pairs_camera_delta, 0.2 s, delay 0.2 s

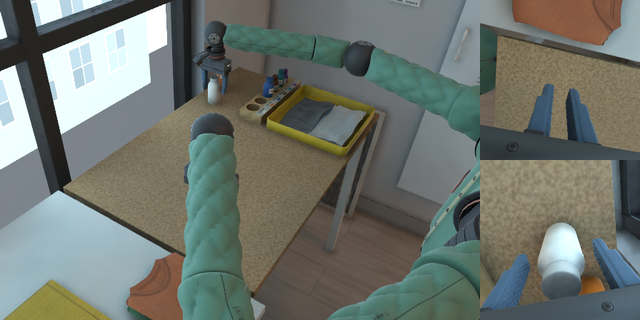R -95 -272 1661, -6 78 62, -85 -36 38, 74. L -66 115 997, -6 78 62, -85 -36 38, 16. Base. Camera 1661, 6 -78 -62

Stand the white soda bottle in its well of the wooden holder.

R: position x=+0 y=+0 z=+0 rotation rx=-0.4 ry=-0.2 rz=+0.2 grip=-4 | L: position x=+0 y=+0 z=+0 | base forward=+0 left=+0 turn_left=+0.0
